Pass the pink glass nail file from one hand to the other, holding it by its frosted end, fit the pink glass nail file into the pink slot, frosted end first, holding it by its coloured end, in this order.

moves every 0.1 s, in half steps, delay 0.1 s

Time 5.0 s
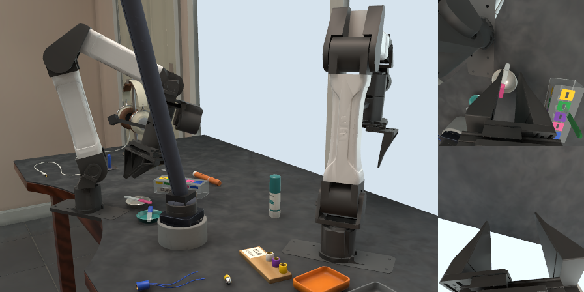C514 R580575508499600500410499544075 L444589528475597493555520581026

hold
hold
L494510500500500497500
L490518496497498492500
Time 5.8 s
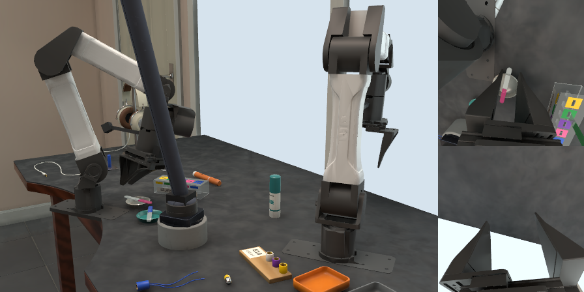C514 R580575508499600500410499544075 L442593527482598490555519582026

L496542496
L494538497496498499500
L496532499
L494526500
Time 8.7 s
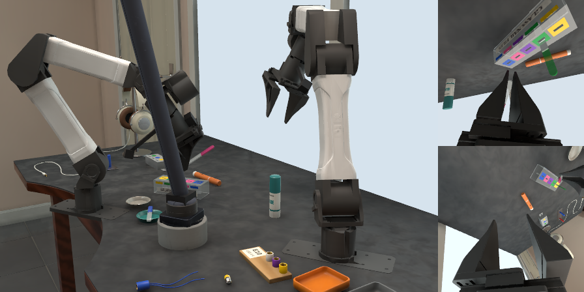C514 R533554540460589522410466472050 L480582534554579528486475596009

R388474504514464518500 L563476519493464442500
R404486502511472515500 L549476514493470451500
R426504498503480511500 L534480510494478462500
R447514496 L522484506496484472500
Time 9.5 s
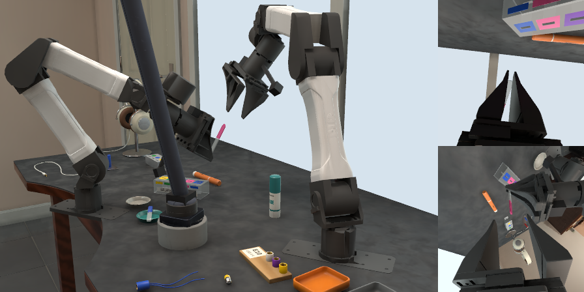C514 R507549541442580518427459445050 L495576539574549546450496586009

hold
hold
R487512502512492508474
R479522508525486514500
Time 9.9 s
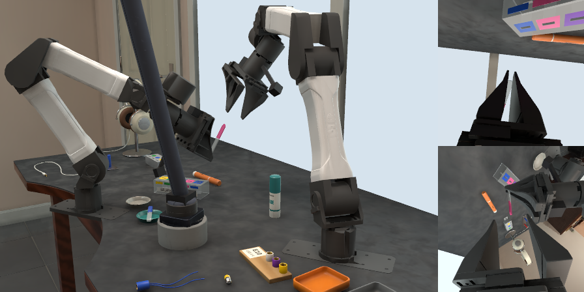C514 R507550540442579517427459445050 L495576539574549546450496586009

R471536509531484517500
R464538510531484520500
R462532509523488516500
R466528507516492512500
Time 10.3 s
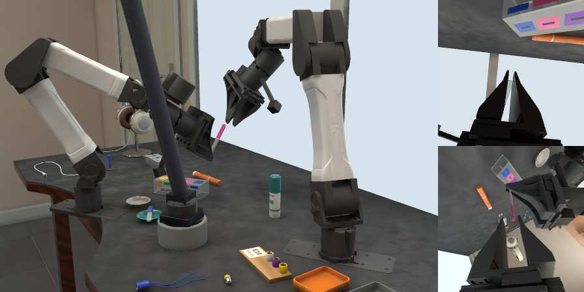C514 R504555542436573522433461436024 L495576539574549546450496586009

R472526507
R479526505501496501500
R486518504
hold
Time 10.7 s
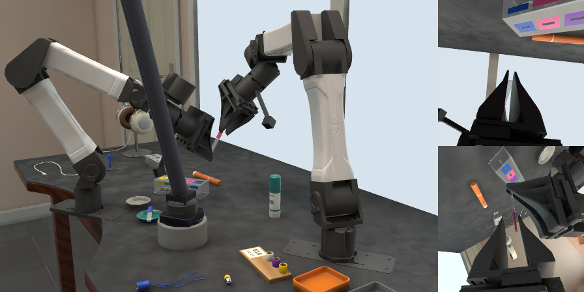C514 R499561545431568526438464430024 L495576539574549546450496586009

hold
R494512500
R494510500
R492504500500500500500
R490496499
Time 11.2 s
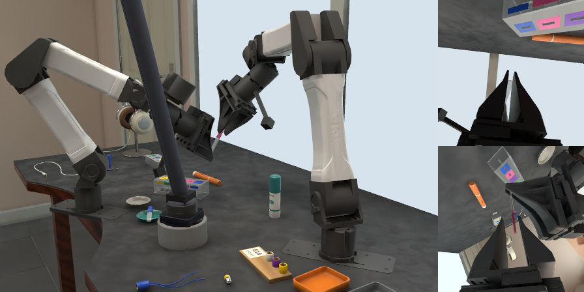C514 R498561545431568526438464430024 L495576539574549546450496586009

R490496499
hold
hold
hold
R497496503503502500476
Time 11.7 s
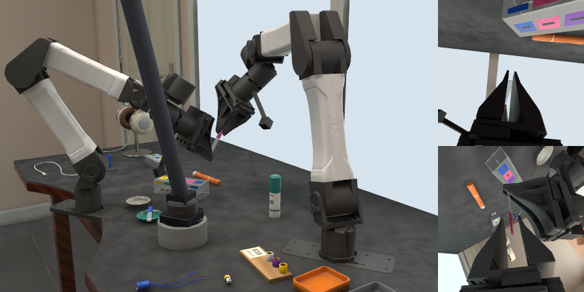C514 R497561544431568525439463430024 L495576539574549546450496586009

hold
hold
hold
hold
hold
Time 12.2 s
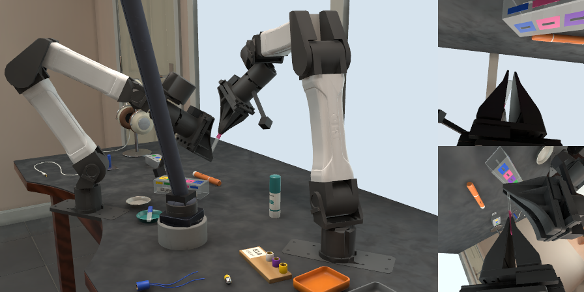C514 R497561544431568525438463430002 L495576539574549546450496586009

L500498500498498496540
L500498500498498496540
L501498499500498497538
hold
hold
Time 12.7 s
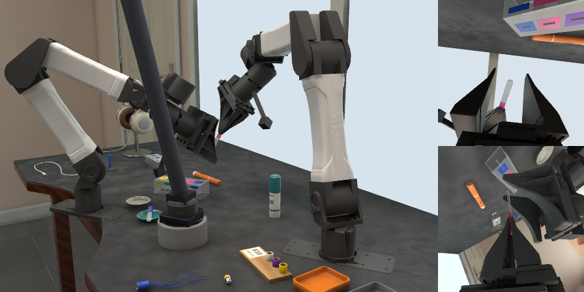C514 R497561544431568525438463430002 L495575539574549546449497586056

L500500500500500497500
L490500491
L470500476499500501500
R492498503504496496500 L451496447494498503500
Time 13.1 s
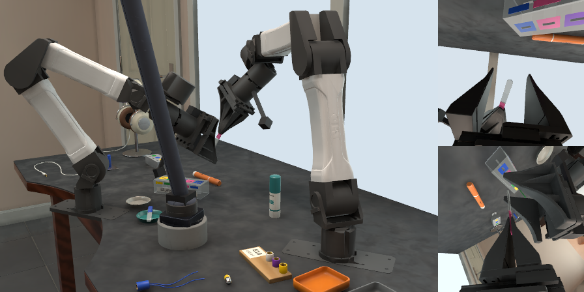C514 R497561544431568525438463430002 L495575538575548546449497586056

R481500507505490488500 L435494417490498508500
R462502509509482475500 L431490397491496510500
R444506511512474465500 L439482394498496509500
R434514505516468458500 L458464400504498501500
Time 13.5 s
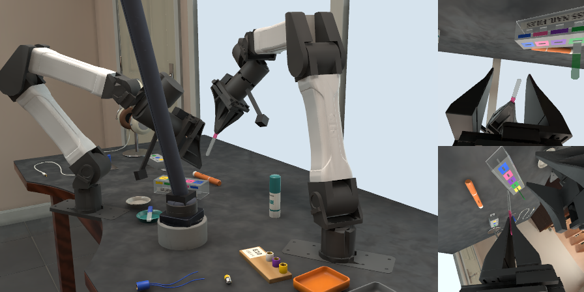C514 R493561545435572523440470425002 L484576524571556544448499586056

R432522498516466455500 L475454408510500492500
R436532493515466457500 L487454421511504488500
R443544492514468461500 L494462438512506487500
R454552491511474470500 L498472458508506488500
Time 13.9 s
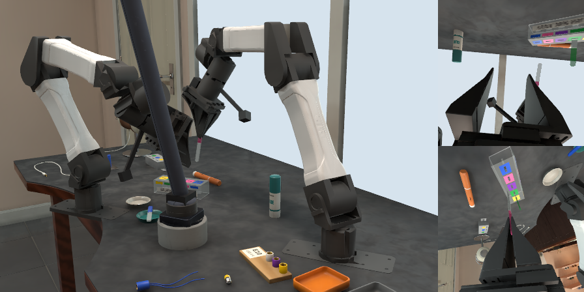C514 R483563545448583520450489414002 L479571510571554545448497585056

R468554493509480478500
R480542495
R489526498505494494500
R494518497 L503492497
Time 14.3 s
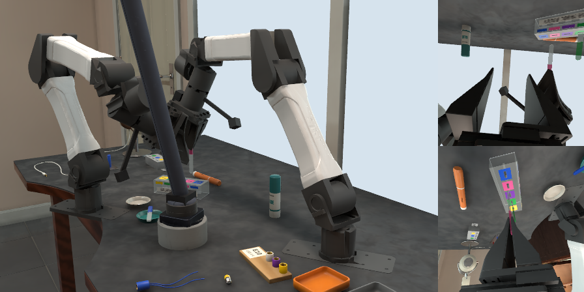C514 R476570544457588519460501408002 L479568505574550545450497586056

hold
R499508499501498499500
hold
hold
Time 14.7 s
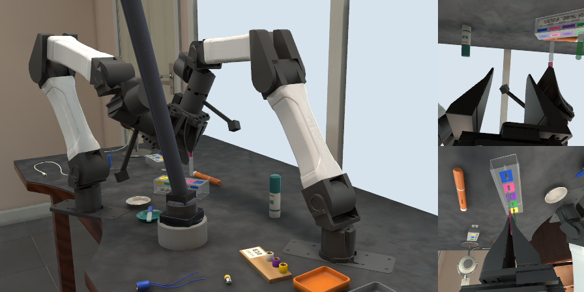C514 R476572544458589519460501408002 L479568504574550545450497587056

R494502497504500501500
R490502496507502501500
R491504495
R493502496507502501500
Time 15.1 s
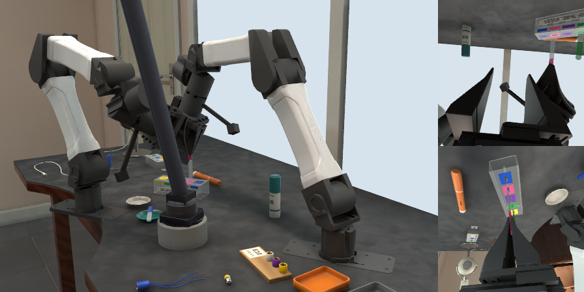C514 R476574543458589520460502408002 L479568504574550545450497587056

R497498500
R499496501
hold
R499490499
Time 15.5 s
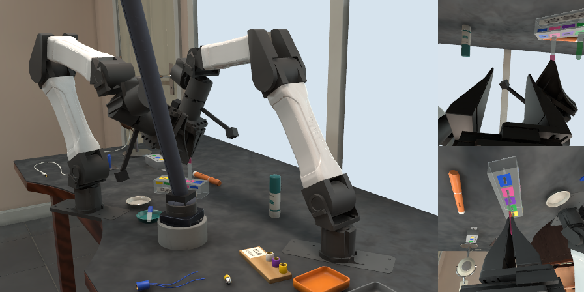C514 R475576543459588522459503409002 L479568504574550545450497587056

hold
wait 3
R500492500
R500494500
R500496500
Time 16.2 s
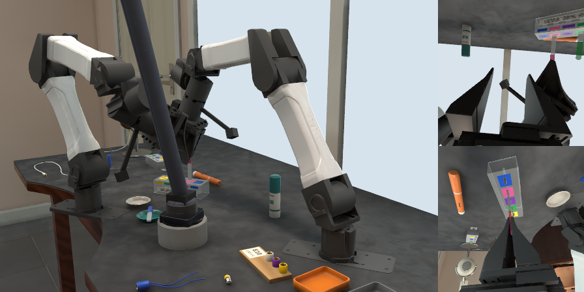C514 R475576543458588522460503409002 L479568504574550545450497587056

R499494501
hold
hold
R497498500
R497506500
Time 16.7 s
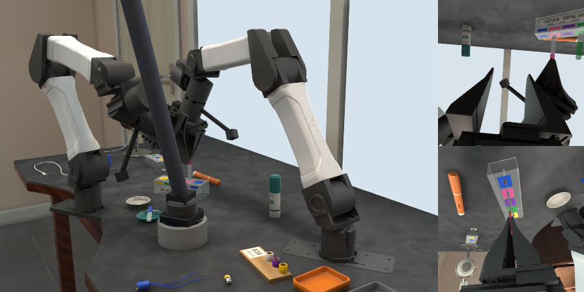C514 R475576543459588522460503409002 L479568504574550545450497587056

R499512499
R500514500
R500512500
R500510500503502503500
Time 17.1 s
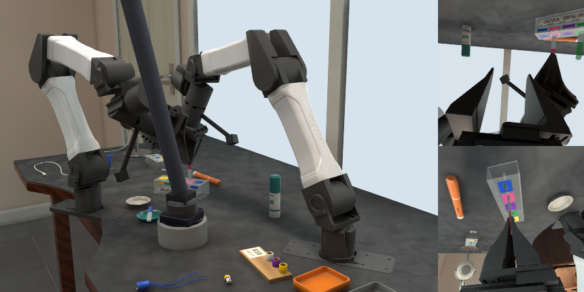C514 R475580543459588522459503409002 L479568504574550545450497587056

R500508500
R499508499
R500506500
R500504500
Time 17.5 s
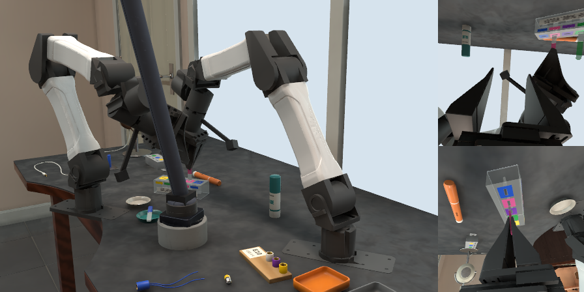C514 R475583543458588522459504409002 L479568504574550545450497587056

hold
hold
hold
R500504500501502499528
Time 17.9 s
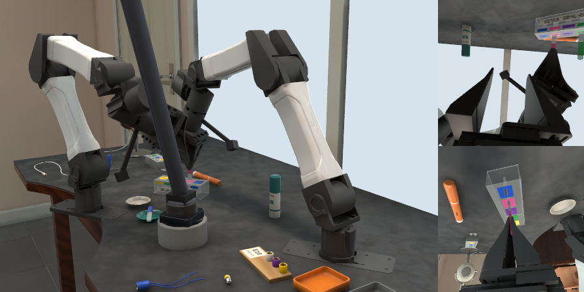C514 R475583543458588523459504409002 L479568504574550545450497587056

hold
hold
hold
R500492500501500501500
R500470500
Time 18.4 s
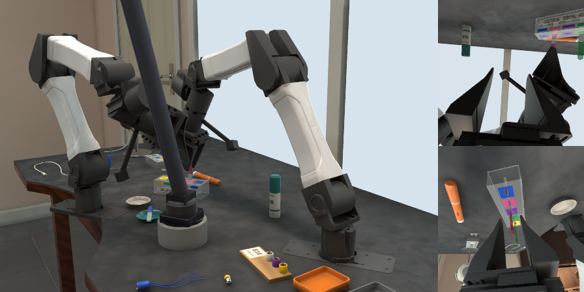C514 R475583543458588523459504409030 L479568504574550545450497587056

R506442497
R510412495503498503500
R512400495
R517404493
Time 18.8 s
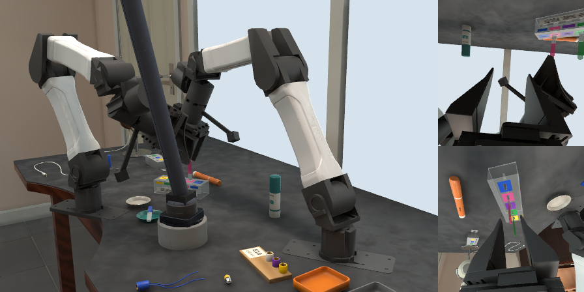C514 R477576542459588522459504409030 L479568504574550545450497587056

R518420492
R517436491502500504500
R512454492
R507468495
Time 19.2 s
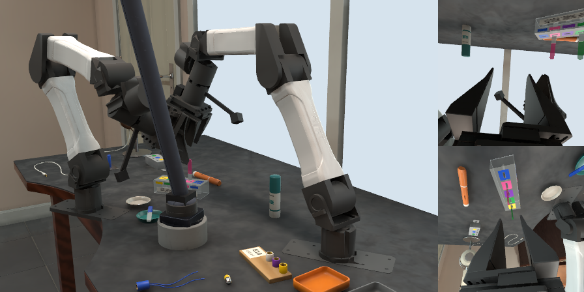C514 R479565541458588523459504409030 L479568504574550545450497587056

hold
hold
hold
hold
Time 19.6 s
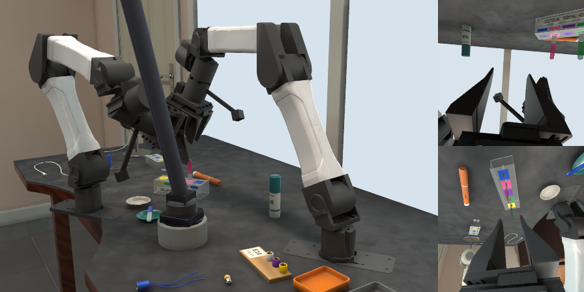C514 R479564541458588522459504409030 L479568504574550545450497587056

hold
hold
hold
hold
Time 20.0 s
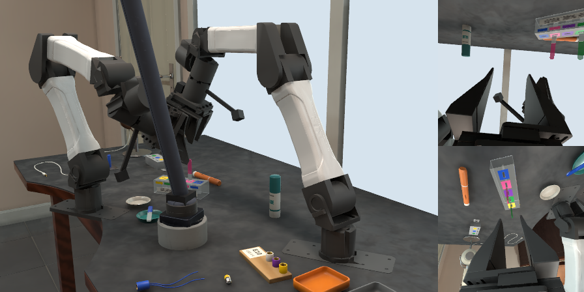C514 R479564541458588522459504409030 L479568504574550545450497587056

hold
hold
hold
hold
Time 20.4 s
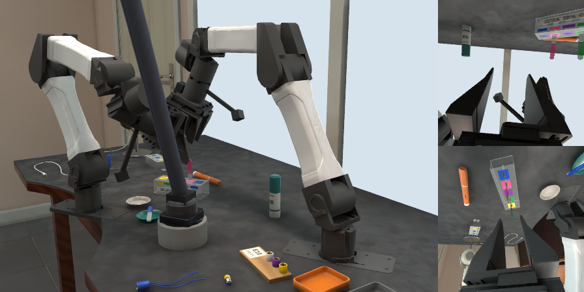C514 R479564541458588522459504409030 L479568504574550545450497587056

done
